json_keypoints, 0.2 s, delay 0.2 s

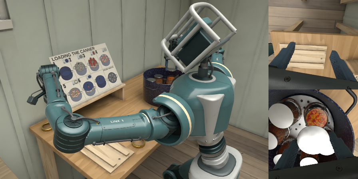R 456 -531 212, -1 1 -100, -63 -78 0, 65. L 440 398 261, 0 0 -100, 99 -17 0, 74. Base. Camera -247 755 765, 56 -69 -45, -77 -64 1
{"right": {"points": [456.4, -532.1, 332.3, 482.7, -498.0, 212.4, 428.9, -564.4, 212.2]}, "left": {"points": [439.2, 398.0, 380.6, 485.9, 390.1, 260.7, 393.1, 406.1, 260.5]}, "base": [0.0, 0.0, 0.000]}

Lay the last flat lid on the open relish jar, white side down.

{"right": {"points": [461.7, -552.9, 309.7, 486.0, -524.0, 189.6, 437.2, -582.2, 189.7]}, "left": {"points": [439.4, 398.2, 380.5, 486.0, 390.2, 260.6, 393.3, 406.3, 260.5]}, "base": [0.0, -0.1, 0.000]}
